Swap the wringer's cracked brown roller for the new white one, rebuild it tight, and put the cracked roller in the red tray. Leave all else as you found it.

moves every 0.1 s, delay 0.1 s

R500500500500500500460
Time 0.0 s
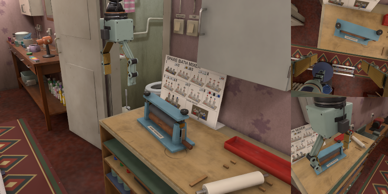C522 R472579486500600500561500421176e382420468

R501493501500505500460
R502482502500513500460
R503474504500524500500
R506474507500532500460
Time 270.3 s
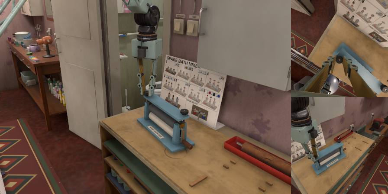C522 R502603519500600500585500447030e446445445

R498500499500541500500
R498500499500541500500
R498500499500541500500
R498500499500541500500
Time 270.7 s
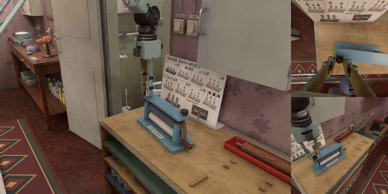C522 R502603519500600500532500405030e446445445

R498500499500541500500
R498500499501541500500
R498500500501541501500
R498500500500541501500
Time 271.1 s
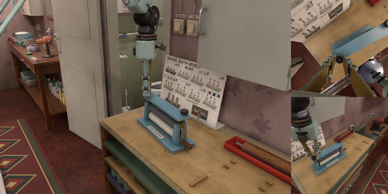C522 R502603519501600500471500404030e446445445

R498500500500541501500
R498500500501541500500
R498500500501541500500
R498500500501541501500
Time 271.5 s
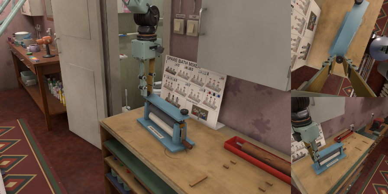C522 R502603518501600500426500433030e446445445

R499500500501541501500
R499500500500541500500
R499500501500541500500
R499500501501533500500
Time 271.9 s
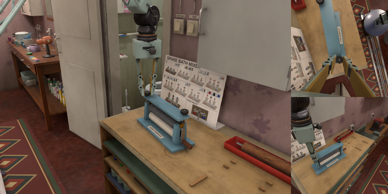C522 R502603518500600500401500488030e446445445

R499500500501517500500
R499500501500505500500
hold
hold
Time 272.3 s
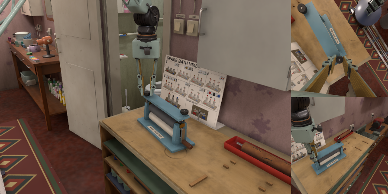C522 R502603518500600500401501512030e446445445

R499500500501499500512
hold
hold
hold
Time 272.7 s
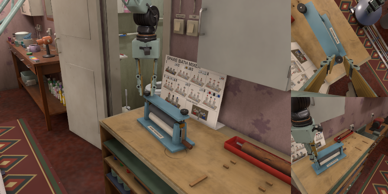C522 R501603519501600501401501511042e445444444

R500500500499492500500
R500500500499476500500
R500500501500464500500
R500500500500459500500
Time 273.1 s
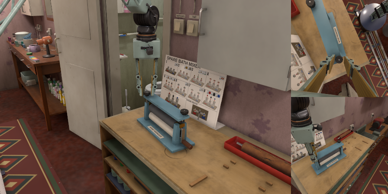C522 R501603519500600500401500488042e445444445

R500500500500458500500
R500500500500459500500
R501500500500459500500
R500500500500459500500
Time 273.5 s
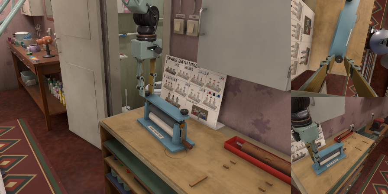C522 R501603519500600500432501427042e446444445

R500500500500459500500
R500499500500459500500
R500500500500459500500
R500501500500459500500
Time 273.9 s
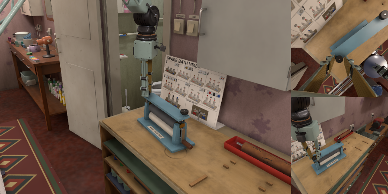C522 R501603519500600501486501401042e446444445

R500500500500459500500
R500499500500459500500
R500500500499459500500
R500500500499459499500
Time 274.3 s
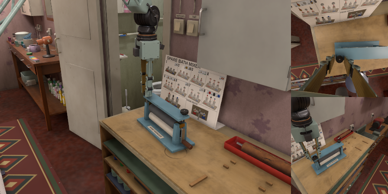C522 R501603518500600500546500411042e446445445

R500500500500460500500
R500500500500460500500
R501500500500459500500
R500500501500459500500
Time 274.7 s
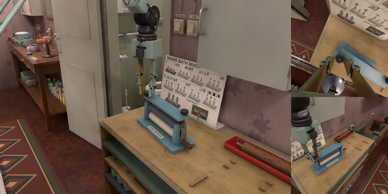C522 R501603519500600500589500454042e446445445

R500499500500459500500
R500500500500459500500
R500500500500459500500
R500500500500459500500
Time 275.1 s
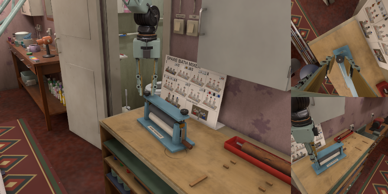C522 R501603519500600500599500514042e446445445

R500501500500459500500
R500500500500459500500
R500500500500459500500
R500500500500459500500
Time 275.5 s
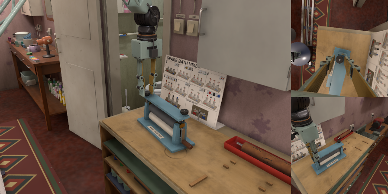C522 R502603519500600500578500563042e446445445

R500500500500459500500
R500500500500459500500
R500500500500459500500
R500500500500459500500
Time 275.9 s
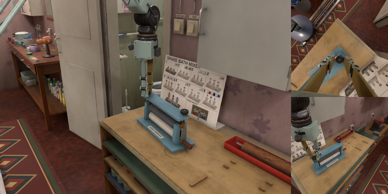C522 R501603519500600500519500598042e446445445

R500500500500460500500
R500500500500459500500
R500500500500470500500
R500500500500486500500
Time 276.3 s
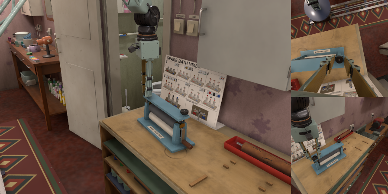C522 R502603519500600500468500595042e446445445

hold
hold
hold
R500500500500501500460
R500500500500501500460
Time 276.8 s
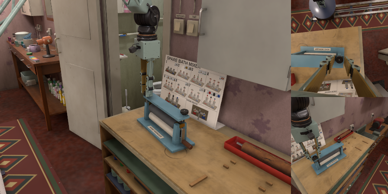C522 R502603519500600500462500593042e446445445

R500500500500500500460
hold
R500500500500500500468
hold
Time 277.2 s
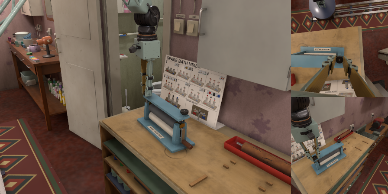C522 R502603519500600500462500593030e446445445

hold
R500500500500511500500
R500500500501527500500
R500500500500538500500
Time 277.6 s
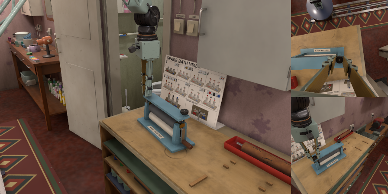C522 R502603519500600500480500598030e446445445

R500500500500541500500
R500500500500541500500
R500500500500541500500
R500500500500541500500
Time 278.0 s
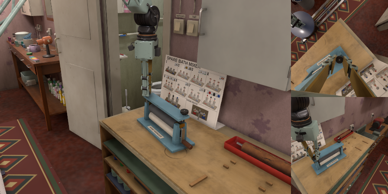C522 R502603519500600500533500594030e446445445

R500500500500541500500
R500500500500541500500
R500500500500541500500
R500500500500541500500
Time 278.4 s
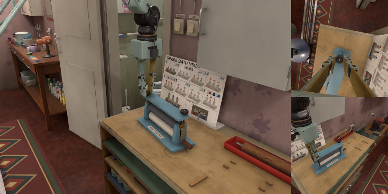C522 R502603519500600500582500558030e446445445

R500500500500541500500
R500500500500541500500
R500500500500541500500
R500500500500541500500
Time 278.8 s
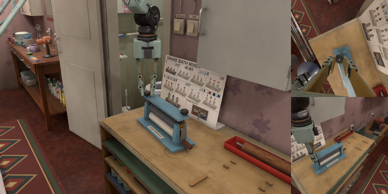C522 R502603519500600500600500500030e446445445

R500500500500541500500
R500500500500541500500
R499500500500541500500
R499500500500541500500
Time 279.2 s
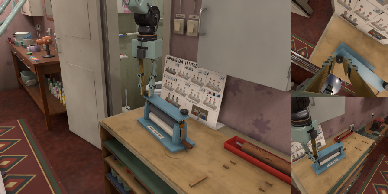C522 R502603519500600500577500436030e446445445

R499500500500541500500
R499500500500541500500
R499500500500541500500
R499500500500541500500
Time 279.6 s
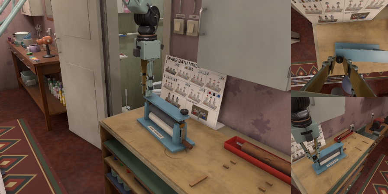C522 R502603519500600500526500403030e446445445

R499500500500541500500
R499500500500541500500
R499500500500541500500
R499500500501541500500
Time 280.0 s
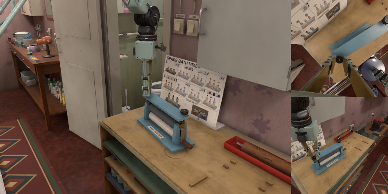C522 R502603519500600500465500406030e446445445

R499500500501541500500
R499500500501542500500
R499500501501542500500
R499500501501542500500
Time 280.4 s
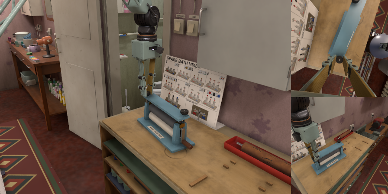C522 R502603519500600500423500437031e446445445

R500500500500543500500
R500500499500543500500
R500500499500541500500
R500500500500529501500
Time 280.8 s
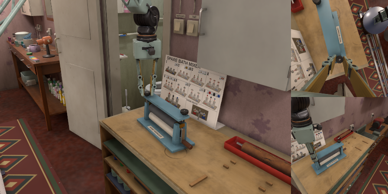C522 R502603519501600500400501493031e446445445

hold
hold
R500499500500501499514
hold
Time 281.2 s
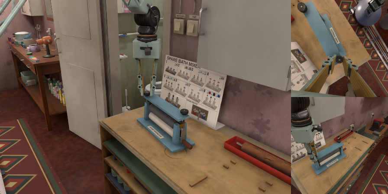C522 R502603519500600500401500511030e446445445

R500499500500500500500
R500500500
hold
hold
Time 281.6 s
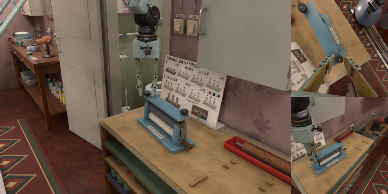C522 R502603519500600500401500511044e446445445

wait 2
R500489500500500500540
R499477499500500500540
R496465495500500500540
R493460490500500500540
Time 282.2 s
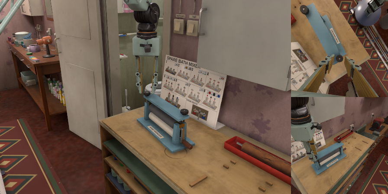C522 R501596518500600500401500511059e443441441

R487458483500500500540
R482459477500500501540
R481467476499500501540
R484476479499500501540
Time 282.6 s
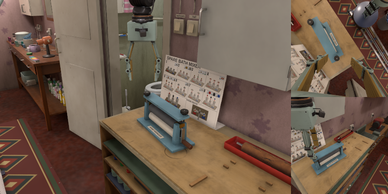C522 R496581512501600501401501511109e436432432

R488490485499500501540
R493501490498500501539
R497504496
hold
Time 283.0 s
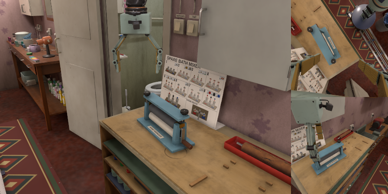C522 R491576505501600501401501511173e431426425

hold
hold
hold
hold
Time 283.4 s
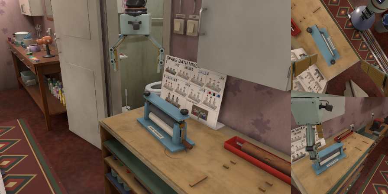C522 R491576505500600500401500511176e431426426

hold
hold
hold
hold
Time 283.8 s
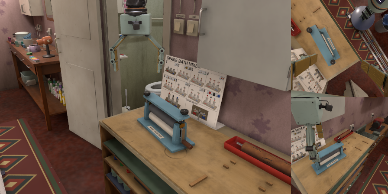C522 R491576505500600500401500511176e431426426

hold
hold
hold
hold
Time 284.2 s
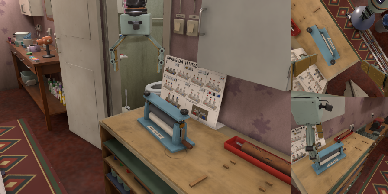C522 R491576505500600500401500511176e431426426

done
